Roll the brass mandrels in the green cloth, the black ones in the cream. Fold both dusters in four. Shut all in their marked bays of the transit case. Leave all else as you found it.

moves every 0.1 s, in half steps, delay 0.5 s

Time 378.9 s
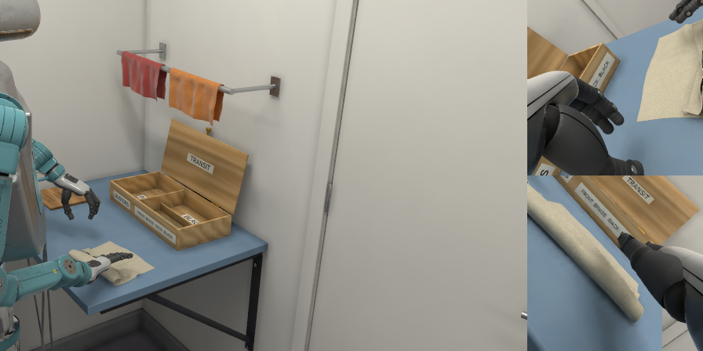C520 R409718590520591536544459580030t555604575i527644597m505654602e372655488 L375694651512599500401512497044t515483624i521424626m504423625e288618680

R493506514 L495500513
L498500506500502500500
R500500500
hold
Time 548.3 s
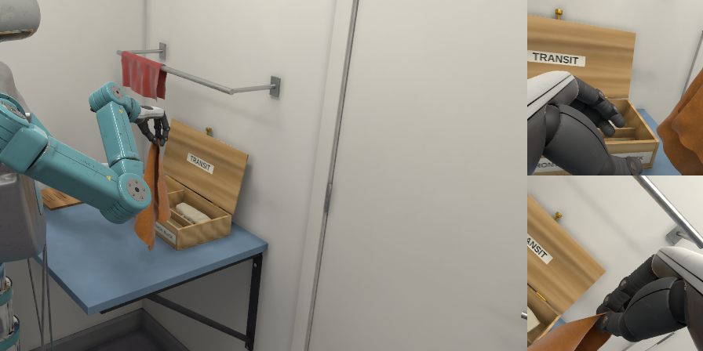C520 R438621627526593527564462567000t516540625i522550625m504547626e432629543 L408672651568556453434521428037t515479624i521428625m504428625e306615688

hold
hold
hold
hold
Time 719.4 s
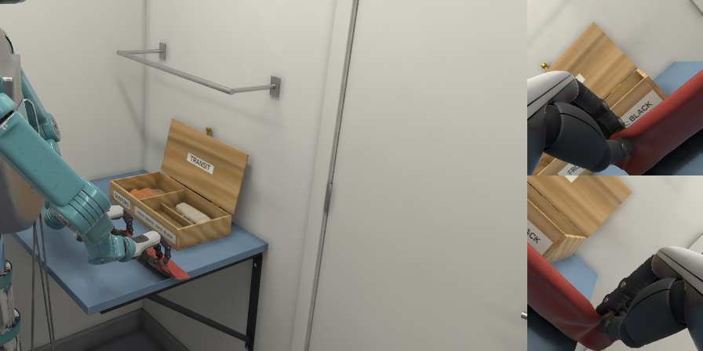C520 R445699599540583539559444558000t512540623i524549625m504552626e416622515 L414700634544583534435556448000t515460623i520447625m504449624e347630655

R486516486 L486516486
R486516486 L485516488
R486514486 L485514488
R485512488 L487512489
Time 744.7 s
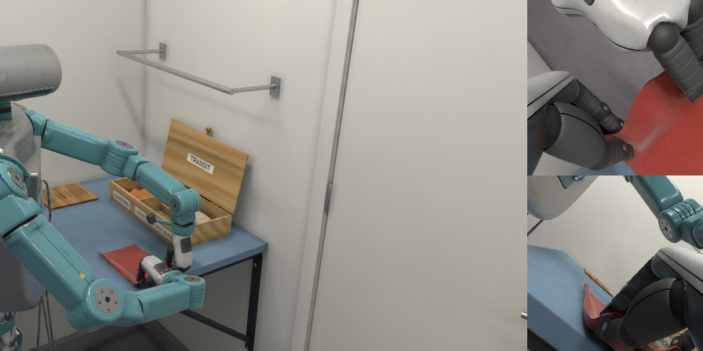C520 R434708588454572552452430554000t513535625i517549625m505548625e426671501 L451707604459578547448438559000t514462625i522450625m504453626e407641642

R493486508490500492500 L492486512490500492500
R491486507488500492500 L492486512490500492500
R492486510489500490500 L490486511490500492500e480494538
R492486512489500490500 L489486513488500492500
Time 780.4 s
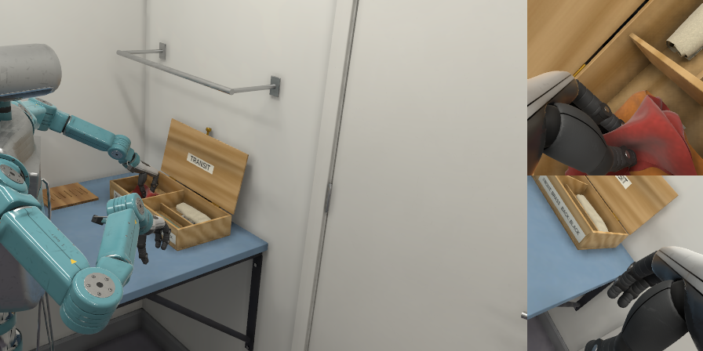C520 R444678572507598516539483590052t515513624i521580625m504580625e433648471 L414707729501600502423502436014t514472626i522445627m503439628e330629697

L500502500
L500504500
L500506500
L500506500
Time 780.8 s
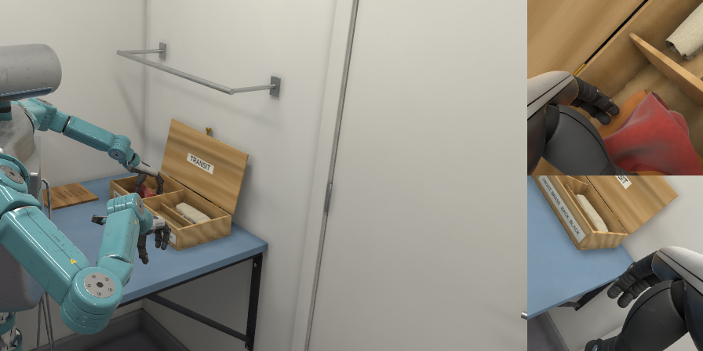C520 R444678572507598516539483590052t515513624i521580625m504580625e433648471 L414707729501600502423502436083t515504624i521405626m504407626e330629697

L500506500
L499506502
L499506502
L500504500
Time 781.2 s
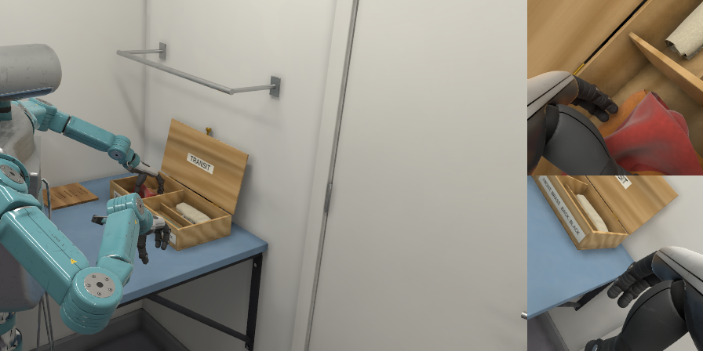C520 R444678572507598516539483590052t515513624i521580625m504580625e433648471 L415707729502600502423502436086t515504625i521403625m504403626e330630697

L500504500
L500506500
L500506500
L501504498
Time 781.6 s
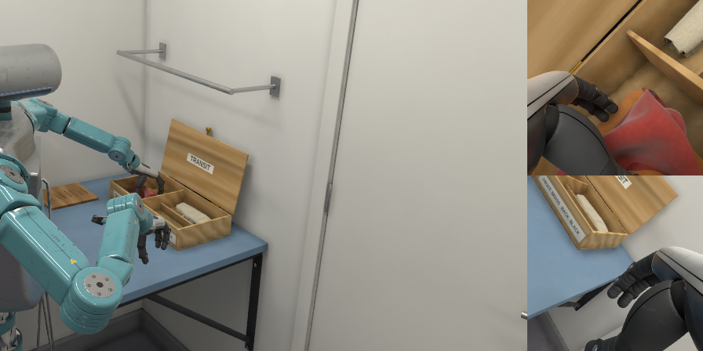C520 R444678572507598516539483590052t515513624i521580625m504580625e433648471 L415709729502600502423502436086t515504625i521403625m504403626e331630697

L501506498t500499500
hold
L500504500t501499500
hold
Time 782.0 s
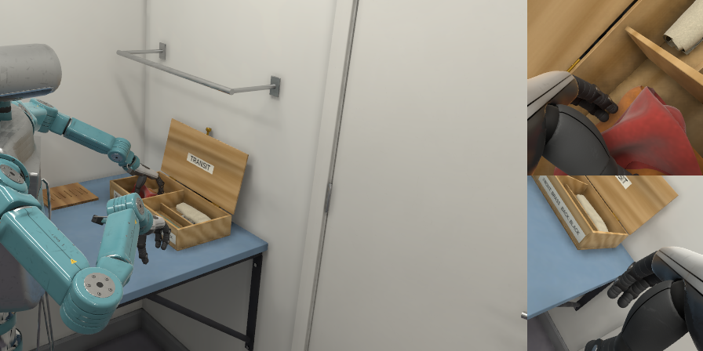C520 R444678572507598516539483590052t515513624i521580625m504580625e433648471 L414710730502600502423502436086t515504625i521403625m504403626e331631697

hold
L500506500
hold
L500504500t502499500
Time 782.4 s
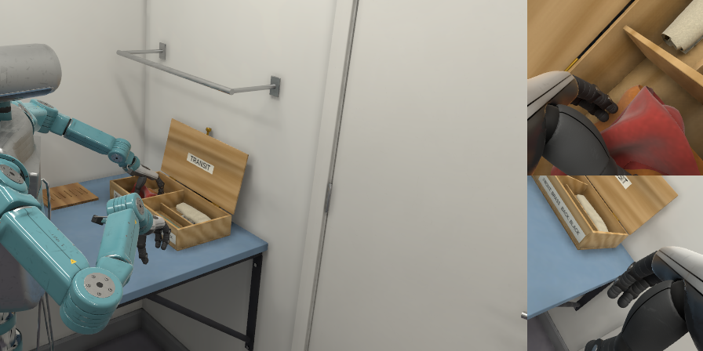C520 R444678572507598516539483590052t515513624i521580625m504580625e433648471 L415710729501600502423502436086t514504624i521403625m504403626e331631697

hold
hold
Lm500500499
hold
L500506500t502498501
hold
Lm500500501
hold
L500504500
L500504500501500498500
Lt503498500
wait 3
L500496500
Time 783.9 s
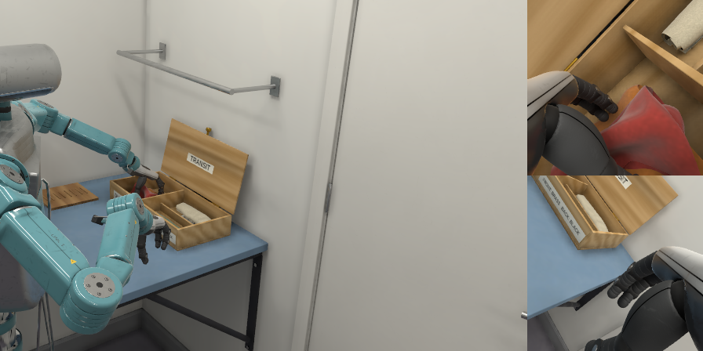C520 R444678572507598516539483590052t515513624i521580625m504580625e433648471 L414710729501600502423502436086t515503625i521403625m504403626e331631697

L500490500
L502486501
L502480501t499501500
L499476502t498501500
L497474501
L500474500
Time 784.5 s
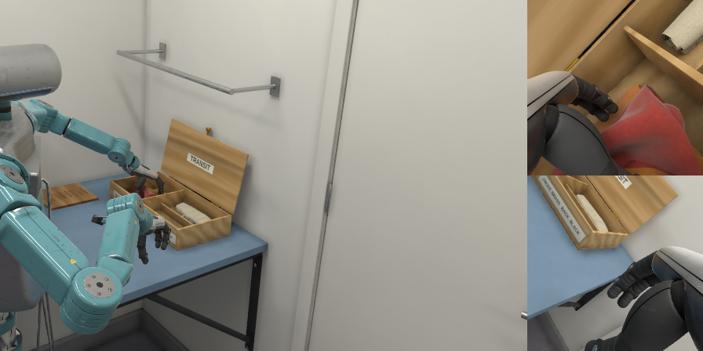C520 R444678572507598516539483590052t515513624i521580625m504580625e433648471 L414710729501600502423502437084t517502624i521403625m504403626e331631697

L500474500
L500474500
L498474499498500499500
L496476501
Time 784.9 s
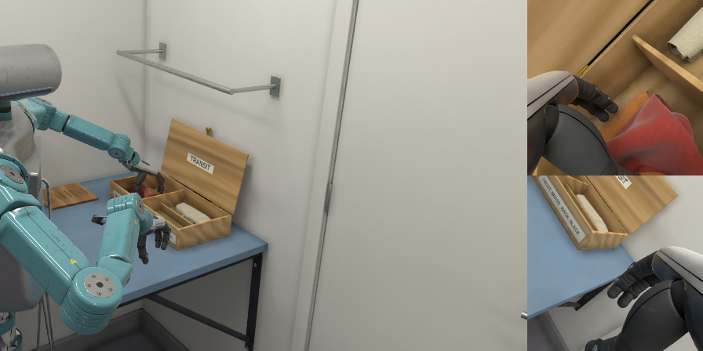C520 R444678572507598516539483590052t515513624i521580625m504580625e433648471 L414705729502600502423503436085t516503624i521403625m504403626e330629697

L496476501
L496478499
L494480498
L494482500
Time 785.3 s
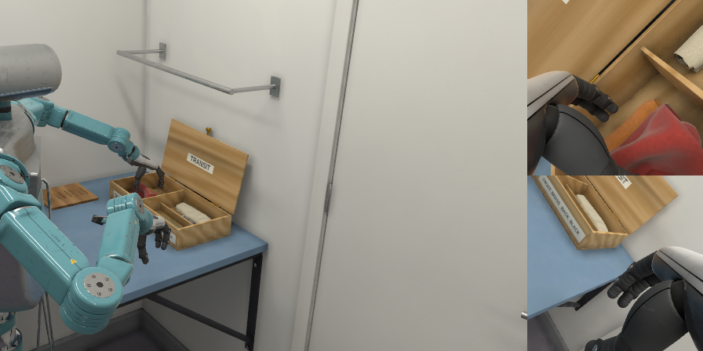C520 R444678572507598516539483590052t515513624i521580625m504580625e433648471 L414700729502600502423503436085t516503624i521403625m504403626e328626698

L496484501
hold
hold
L500500500
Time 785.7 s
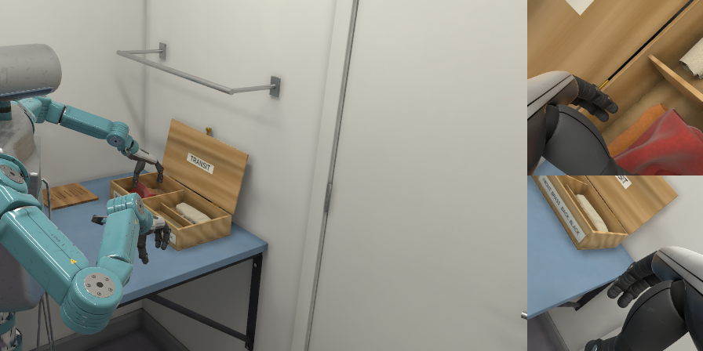C520 R444678572507598516539483590052t515513624i521580625m504580625e433648471 L413695729502600501423503436085t516503624i521403625m504403626e326623698

hold
Lt500497500i500503500m500502500
Lt500492500i500508500m500508500
L499502502t500488500i500512500m500511500
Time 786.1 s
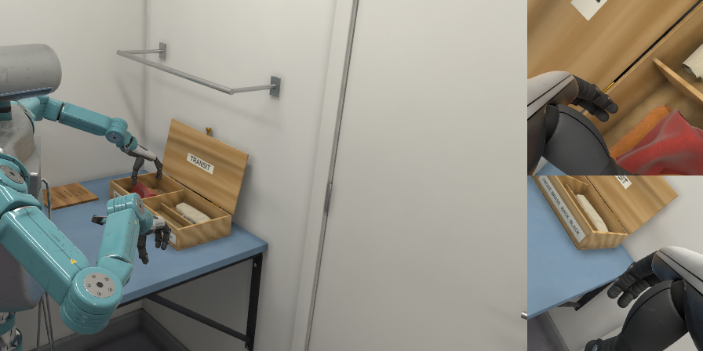C520 R444678572507598516539483590052t515513624i521580625m504580625e433648471 L413692729502600501423503436085t516503624i521403625m504403626e325622698

L499504502t499488500i500512500m500511500
L497506501t499489500i500512500m500512500
L497506501t500489500i500512500m500512500
L499506502t500490500i500512500m500512500
L499506502t500491500i500512500m500513500
L499506502t500491500i500512500m500513500
L499506502t500490500i500506500m500506500
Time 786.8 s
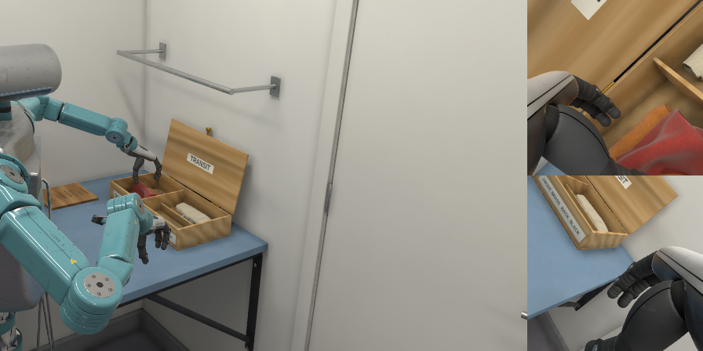C520 R444678572507598516539483590052t515513624i521580625m504580625e433648471 L412692729502600501423503436064t515492624i521414625m504413626e325622698

L499506502t500497500i500501500
L499506504t500496499i500504499m500503499
L497506503t500498500i500502500m500502500
L497506501t500497499m500502499
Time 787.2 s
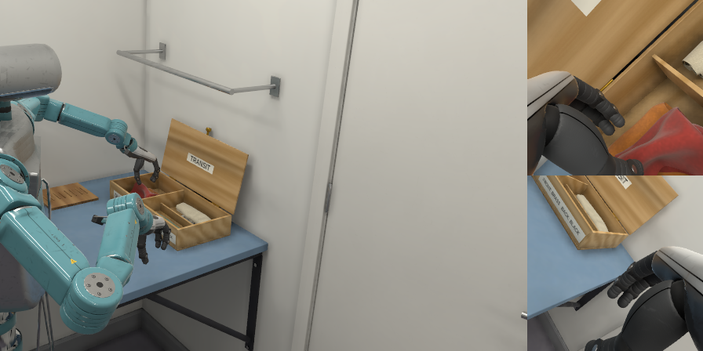C520 R444678572507598516539483590052t515513624i521580625m504580625e433648471 L412694730502600501423503436038t515481625i521428626m504427626e325622698

L499506502t501493498i500504499m500502499
L499506502t500499500i500501500m500501500
L499506502t500496500i500503499m500502500
L499506504t500494499i500504499m500503500
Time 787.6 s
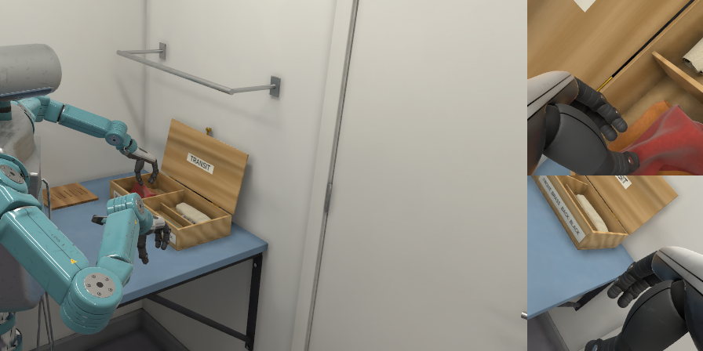C520 R444678572507598516539483590052t515513624i521580625m504580625e433648471 L412695730502600501423503436024t515474624i521434625m504434626e325623698

L499506502t500501500i500499500m500499500
L499506502t500503501i500497501
L499506502
L499504502
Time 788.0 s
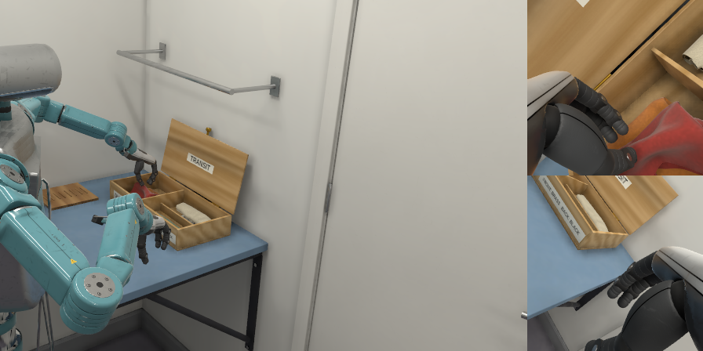C520 R444678572507598516539483590052t515513624i521580625m504580625e433648471 L412696731502600501423502436015t516468623i521439625m504437625e325623698

L499504502i500499500
L497504501
L497504501
L499502502
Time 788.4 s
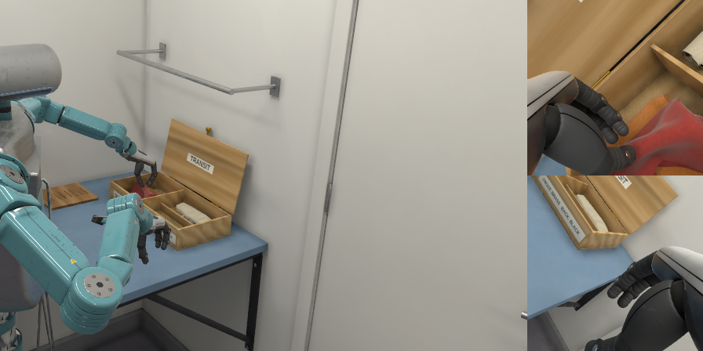C520 R444678572507598516539483590052t515513624i521580625m504580625e433648471 L411697731502600501423503436014t515468623i521439625m504437625e326623698

hold
hold
hold
hold
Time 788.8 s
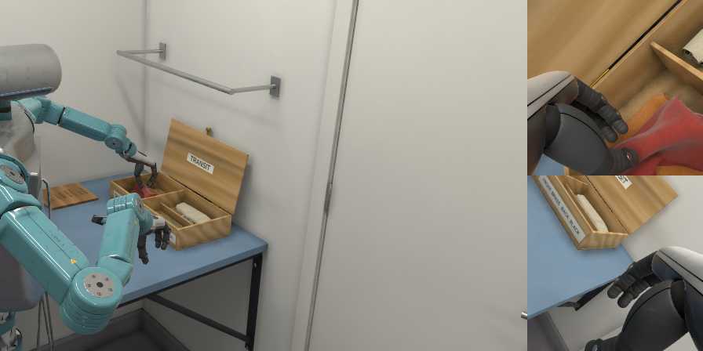C520 R444678572507598516539483590052t515513624i521580625m504580625e433648471 L411698732502600501423503436018t515470625i521437625m504436625e326624698

L500500500500502500500t500503500i500497500m500497500
L500500500500506500500
L498500499500508500500
L498500499500508500500
L497502501500508500500
L500502500500510500500
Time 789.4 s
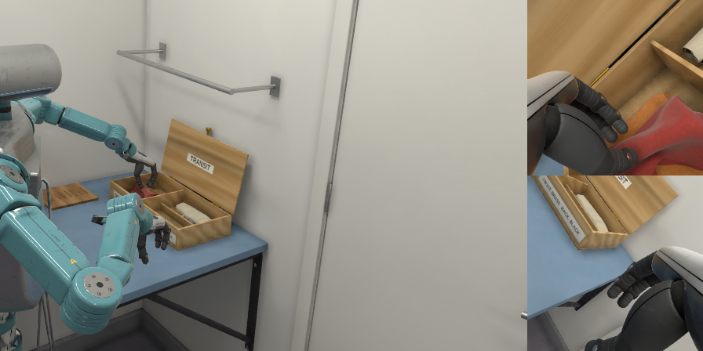C520 R444678572507598516539483590052t515513624i521580625m504580625e433648471 L411699732502600501423503437019t515470625i521436625m504436625e326624698

L500502500500512500500
L500502500500512500500
L500504500500512500500
L498504499500512500500
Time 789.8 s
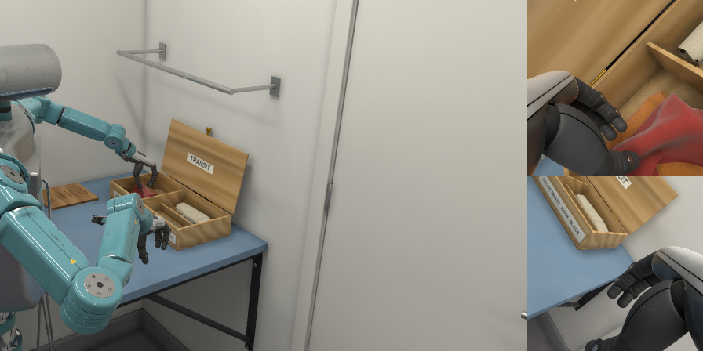C520 R444678572507598516539483590052t515513624i521580625m504580625e433648471 L411699732502600501419503441024t515473625i521434625m504433625e326623698

L498504499499512502500
L500504500499512502500
L503506499500512500500
L500506500500512500500
